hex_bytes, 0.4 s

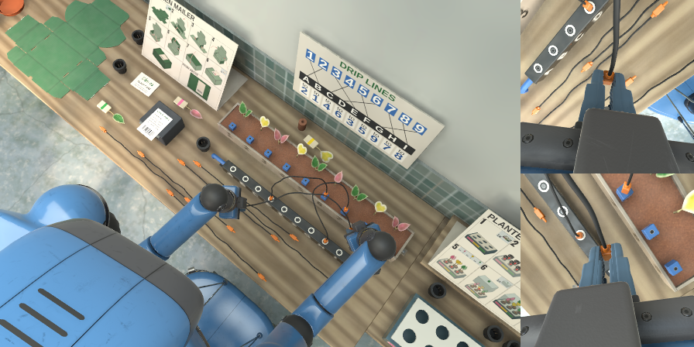R 285 1310 301, -11 92 37, 91 -6 41, 11. L -63 1312 387, 27 95 18, -6 20 -98, 11. Base. Camera 1510, 0 94 35, 100 0 0

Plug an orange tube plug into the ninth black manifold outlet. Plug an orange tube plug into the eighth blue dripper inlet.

7A6A0D8687A3AB3942FFFCD4A33A0281BA7B5C0FFF800800800
